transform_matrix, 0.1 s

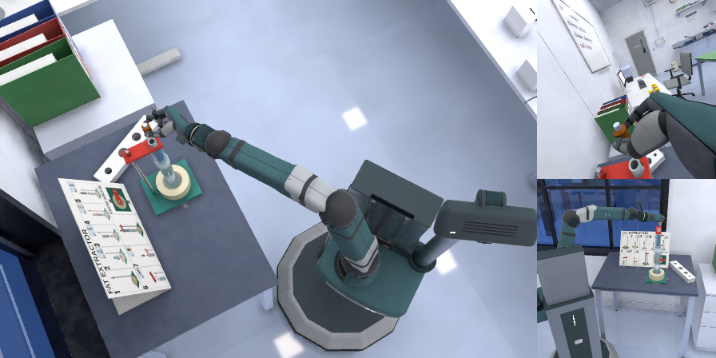R 79 -691 479, 56 -71 -42, -79 -62 1, 9, tips 15 30 124, 15 64 125, 7 44 63. Base. Camera 487 -43 1959, -28 -18 -94, -50 87 -1
matrix: 0.264 -0.785 0.560 0.079 -0.326 -0.619 -0.714 -0.691 0.908 0.006 -0.419 0.479; gripper: 0.009; thumb: 0.015 0.030 0.124; index: 0.015 0.064 0.125; middle: 0.007 0.044 0.063
base: 0.000 0.000 0.000

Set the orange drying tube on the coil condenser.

matrix: 0.265 -0.781 0.565 0.086 -0.326 -0.624 -0.710 -0.686 0.907 0.004 -0.420 0.469; gripper: 0.000; thumb: 0.016 0.040 0.121; index: 0.017 0.055 0.123
